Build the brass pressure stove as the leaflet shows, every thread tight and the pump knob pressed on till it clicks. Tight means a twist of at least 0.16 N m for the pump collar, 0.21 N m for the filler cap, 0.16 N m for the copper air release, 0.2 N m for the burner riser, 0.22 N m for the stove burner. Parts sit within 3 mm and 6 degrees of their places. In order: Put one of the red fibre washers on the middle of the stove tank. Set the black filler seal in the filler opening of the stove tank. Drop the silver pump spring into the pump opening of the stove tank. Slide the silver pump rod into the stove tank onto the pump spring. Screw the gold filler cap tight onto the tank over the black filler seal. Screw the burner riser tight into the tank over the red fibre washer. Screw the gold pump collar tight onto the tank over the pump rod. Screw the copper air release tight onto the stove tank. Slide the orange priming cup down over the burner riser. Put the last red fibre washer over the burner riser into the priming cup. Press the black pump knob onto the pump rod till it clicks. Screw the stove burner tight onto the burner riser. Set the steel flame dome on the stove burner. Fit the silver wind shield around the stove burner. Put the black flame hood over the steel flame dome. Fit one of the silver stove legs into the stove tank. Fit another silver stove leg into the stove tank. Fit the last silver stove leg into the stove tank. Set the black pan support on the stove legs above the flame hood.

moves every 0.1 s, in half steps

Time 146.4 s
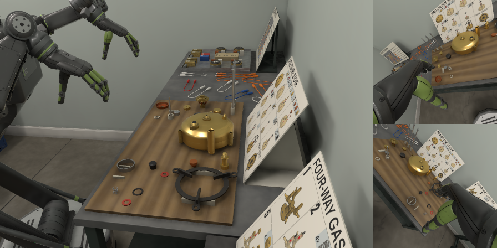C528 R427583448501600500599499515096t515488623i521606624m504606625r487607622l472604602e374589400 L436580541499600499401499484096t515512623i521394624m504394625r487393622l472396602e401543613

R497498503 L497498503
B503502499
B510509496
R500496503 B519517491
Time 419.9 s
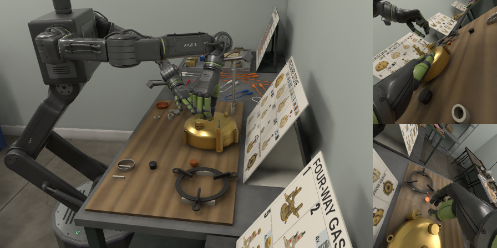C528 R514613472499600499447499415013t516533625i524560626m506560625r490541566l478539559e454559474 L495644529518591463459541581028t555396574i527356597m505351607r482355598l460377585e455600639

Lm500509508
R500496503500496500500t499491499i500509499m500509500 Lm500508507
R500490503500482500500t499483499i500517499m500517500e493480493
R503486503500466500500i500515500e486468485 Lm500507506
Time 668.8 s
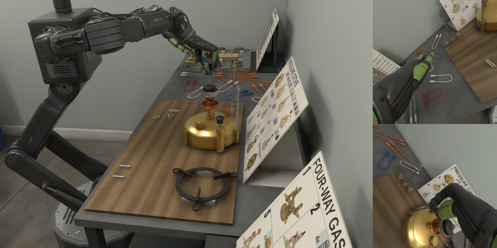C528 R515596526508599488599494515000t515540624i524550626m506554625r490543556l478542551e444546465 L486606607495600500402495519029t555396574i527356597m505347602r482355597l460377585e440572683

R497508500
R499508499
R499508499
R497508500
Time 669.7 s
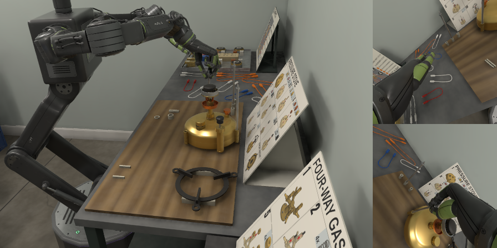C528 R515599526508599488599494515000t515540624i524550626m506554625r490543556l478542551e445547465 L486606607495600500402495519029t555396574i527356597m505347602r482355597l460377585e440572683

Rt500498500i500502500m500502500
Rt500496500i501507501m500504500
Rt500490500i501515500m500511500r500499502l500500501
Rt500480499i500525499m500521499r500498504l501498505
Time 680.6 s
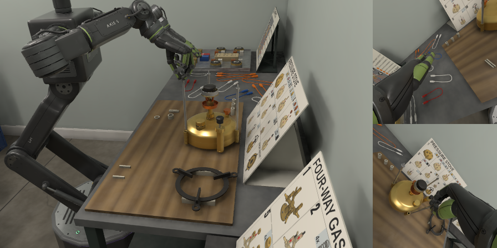C528 R492586489505599488600495498000t515541623i523554625m506554624r490542556l478542551e412552442 L486606606495600500402495519029t555396574i527356597m505347602r482355597l460377585e440572683

R496498504
R496500510
R497502513
R495502514
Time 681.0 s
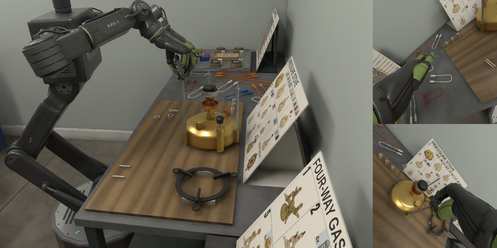C528 R492586491505599488600495498000t514541623i523554625m506554624r490543556l478542551e413552442 L486606606495600500402495519029t555396574i527356597m505347602r482355597l460377585e440572683

R495500512
hold
hold
hold
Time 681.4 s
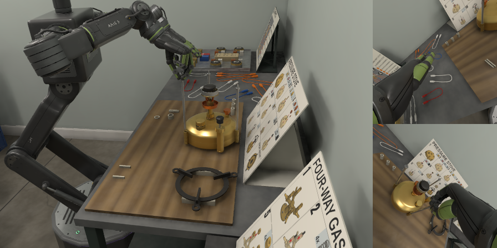C528 R492587492505599488600495498000t514541623i523554625m506554624r490543556l478542551e413551442 L486606606495600500402495519029t555396574i527356597m505347602r482355597l460377585e440572683

hold
R497498500
R500502497
R500504497
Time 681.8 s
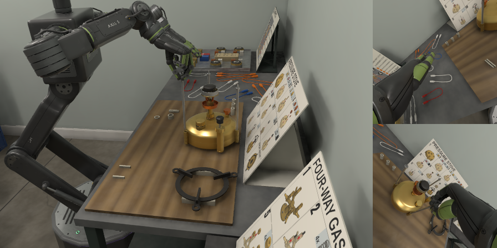C528 R492587491505599488600495498000t514541623i523554625m506554624r490543556l478542551e413552442 L486606606495600500402495519029t555396574i527356597m505347602r482355597l460377585e440572683

R501506499
R500508500
R499508501
R497506500
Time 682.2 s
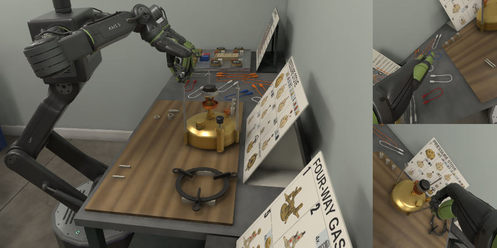C528 R492589491505599488600495498000t514541623i523554625m506554624r490543556l478542551e413552442 L486606606495600500402495519029t555396574i527356597m505347602r482355597l460377585e440572683

R497506497503500500500
R498508496
R498506496503500500500
R497506497503500500500
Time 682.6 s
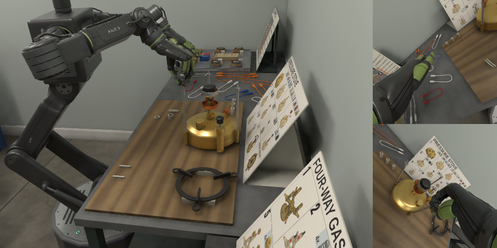C528 R492591490505599490600495498000t514541623i523554625m506554624r490543556l478542551e412553442 L486606606495600500402495519029t555396574i527356597m505347602r482355597l460377585e440572683

R497506497503500500500
R498508496503500500500
R498508496
R497508497
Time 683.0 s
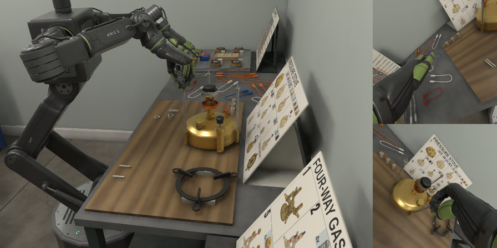C528 R492594489505600492600495497000t514541623i523554625m506554624r490543556l478542551e410555441 L486606606495600500402495519029t555396574i527356597m505347602r482355597l460377585e440572683

R497506500
R499506501
R499508501
R499508501
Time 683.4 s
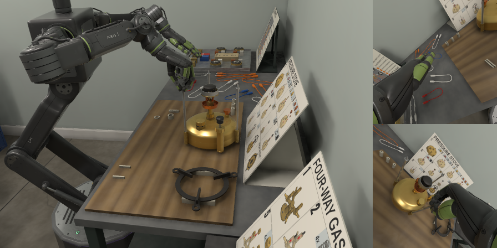C528 R492596489505600492600495497000t514541623i523554625m506554624r490543556l478542551e410555441 L486606606495600500402495519029t555396574i527356597m505347602r482355597l460377585e440572683

R499508501
R497508503
R496508502
R497506500
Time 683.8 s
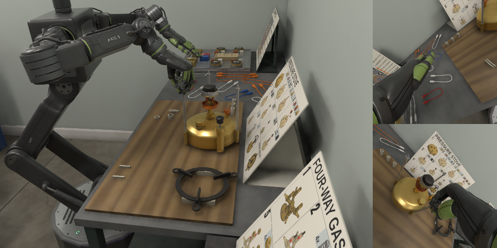C528 R492598489505600492600495497000t514541623i523554625m506554624r490543556l478542551e410556441 L486606606495600500402495519029t555396574i527356597m505347602r482355597l460377585e440572683

R499506501
R499506501
R499504501
R499500501501500501500
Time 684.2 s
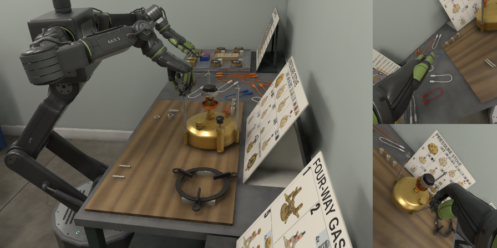C528 R492600489505600492600495497000t514541623i523554625m506553624r490543556l478542551e410556441 L486606606495600500402495519029t555396574i527356597m505347602r482355597l460377585e440572683

R499496501500500500500
hold
hold
hold
R496498502
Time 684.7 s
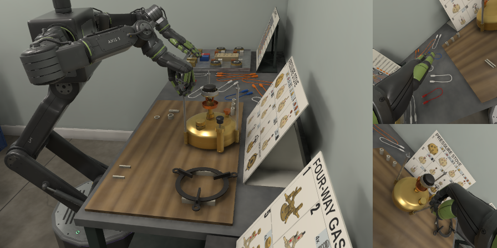C528 R493600489505600492600495497000t514541623i523554625m506553624r490543556l478542551e410556441 L486606606494600500402495519029t555396574i527356597m505347602r482355597l460377585e440572683

hold
Rt500503500i500497499m500499500
R499498501501500501500t500501500i500499500
Rt500499500i500502500m500502500
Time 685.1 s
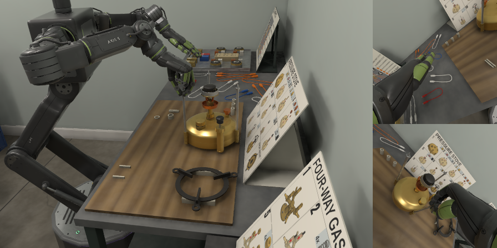C528 R492599489505600493600495497000t514540624i524554625m506554625r490543556l478542551e410556441 L486606606495600500402495519029t555396574i527356597m505347602r482355597l460377585e440572683

Rt500497500i500504500m500504500
Rt500493500i500507500m500508500r500500501l500500501
Rt501482500i501515500m500518500r500499502l500499504
Ri500516500m500516500r500498506l501497504
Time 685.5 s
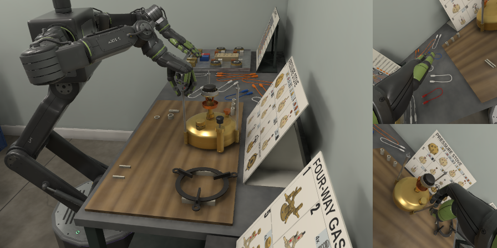C528 R492600489504600493600496497010t514535624i524560625m506560624r490543557l478541551e410556441 L486606606495600500402495519029t555396574i527356597m505347602r482355597l460377585e440572683

Rt501489500i500511500r500499504l501499504
Rm500503501l500500503
Rr500498503l500500503
Rr500498504
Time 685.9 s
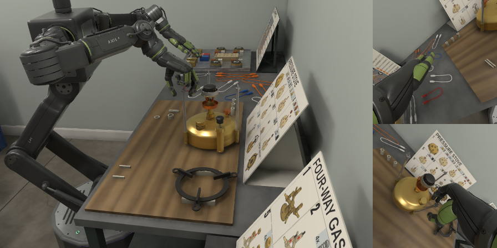C528 R492600489504600493600496497038t515521624i524573625m506574625r490541562l478540557e410556441 L486606606495600500402495519029t555396574i527356597m505347602r482355597l460377585e440572683

Rl501500502
hold
Rr500501501l501500501
Rr500501501
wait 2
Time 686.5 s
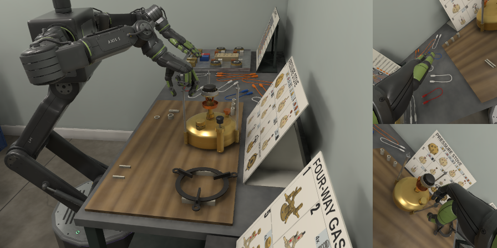C528 R492600489504600493600496497038t515521624i524573625m506573625r490540566l479539559e410556441 L486606606495600500402495519029t555396574i527356597m505347602r482355597l460377585e440572683

R497480500
R499462499500502500500
R499450486501510499500
R500450467501522499500
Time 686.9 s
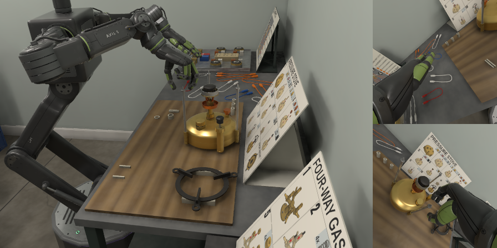C528 R492593488505600493600495494038t515521624i524573625m506573625r490540566l479539559e410555441 L486606606495600500402495519029t555396574i527356597m505347602r482355597l460377585e440572683

R505464435503542500500
R507484407504560501500
R509500393504570501500
R511508389504572501500
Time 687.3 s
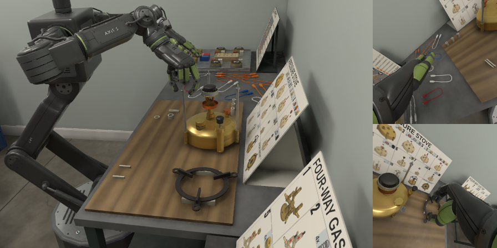C528 R494589470502600495590496456038t515521624i524573625m506573625r490540566l479539559e409555440 L486606606495600500402495519029t555396574i527356597m505347602r482355597l460377585e440572683

R511514392504570501500e510496504
R509518393503570500500e514494505
R510522396503568500500
R508530398503566500500
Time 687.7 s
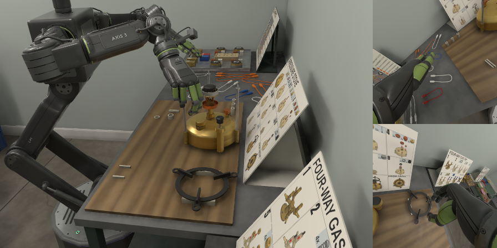C528 R498594445499600500551500414038t515521624i524573625m506573625r490540566l479539559e411555441 L486606606495600500402495519029t555396574i527356597m505347602r482355597l460377585e440572683

R508538400503566500500
R509546403503564500500
R509556409503558500500
R507564417503554500500e548510521
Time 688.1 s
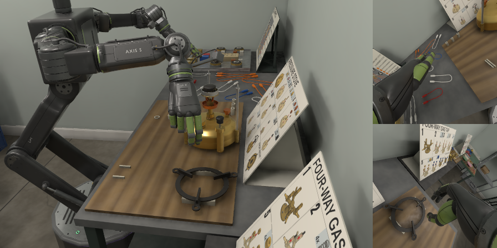C528 R500605424500600504508504400038t515521624i524573625m506573625r490540566l479539559e419556444 L486606606495600500402495519029t555396574i527356597m505347602r482355597l460377585e440572683

R506576430501548499500e551516524
R505584440500538500500e551526527
R503588460500526500500e542532524
R502582477499516499500e535532521
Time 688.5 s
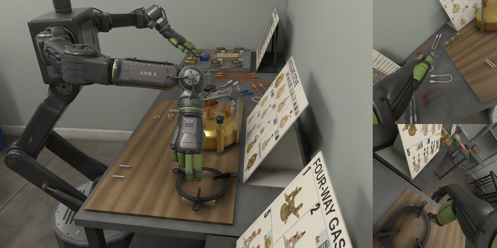C528 R502624412500600505482505402038t515521624i524573625m506573625r490540566l479539559e429561449 L486606606495600500402495519029t555396574i527356597m505347602r482355597l460377585e440572683

R501564490499508499500
R500546497
R499530501
R496518502
